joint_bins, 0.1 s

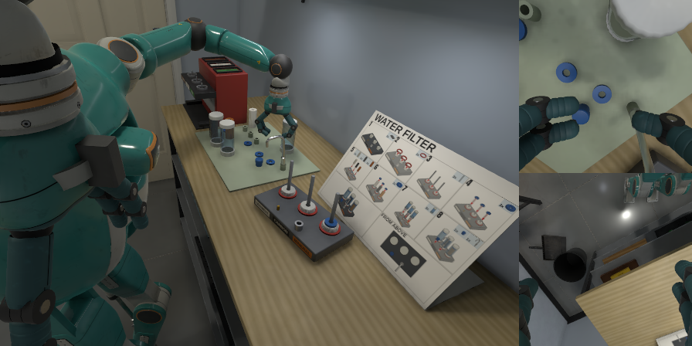R joints 101 109 -51 132 129 -104 -35, 260 -320 350, 0 0 -100, 0 100 0, 126, tips 0 -75 146, 12 74 147, -12 74 147. L joints 66 91 -62 99 -86 78 5, 440 446 107, 1 1 -100, 95 -33 0, 44, tips 0 31 131, 12 -30 131, -12 -30 131. Torso joints 468. Base. Camera 398 -478 571, -1 83 -56, 100 4 5

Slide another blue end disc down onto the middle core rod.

128 128 128 128 128 128 128 255 128 128 128 128 128 128 128 128 128 124 125 126 129 123 122 130 84 128 127 128 128 129 128 128 130 129 128 128 128 128
